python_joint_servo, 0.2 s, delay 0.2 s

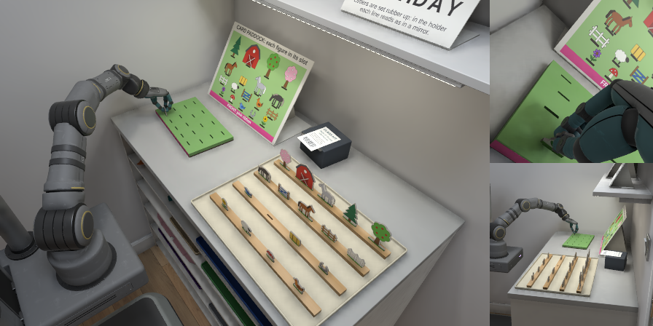R joints -57 50 -8 57 -40 57 83, 507 417 42, 14 1 -99, 97 -20 13, 0, tips 13 33 104, 18 44 106, 4 45 105. Torso joints 455. Base. Camera 110 -638 769, 43 59 -68, 80 -59 -1
arm.servo_j([-1.002, 0.866, -0.142, 0.999, -0.691, 0.995, 1.452])
arm.gripper.move(0.000)
arm.move_thumb(0.013, 0.033, 0.104)
arm.move_index(0.018, 0.044, 0.106)
arm.move_middle(0.004, 0.045, 0.105)
torso.move(0.455)
base.move(0.000, 0.000, 0.000)

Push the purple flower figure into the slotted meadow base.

arm.servo_j([-1.003, 0.870, -0.141, 0.994, -0.690, 0.997, 1.451])
arm.gripper.move(0.001)
arm.move_thumb(0.013, 0.030, 0.105)
arm.move_index(0.018, 0.047, 0.106)
arm.move_middle(0.004, 0.048, 0.105)
